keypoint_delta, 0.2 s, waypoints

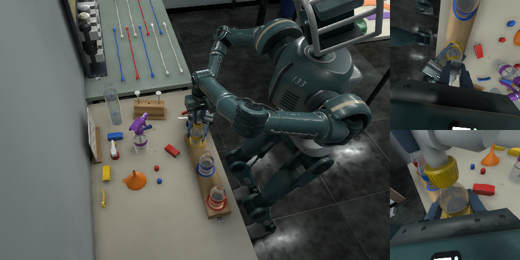R 48 1011 784, -24 38 -89, -97 0 26, 56. L 54 898 788, -1 100 -1, -97 -1 -26, 20. Base. Camera 1087, 3 78 63, 100 -4 0

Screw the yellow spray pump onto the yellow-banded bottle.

R501499499494502502503502500 L498500499519500517481500487 B500500500
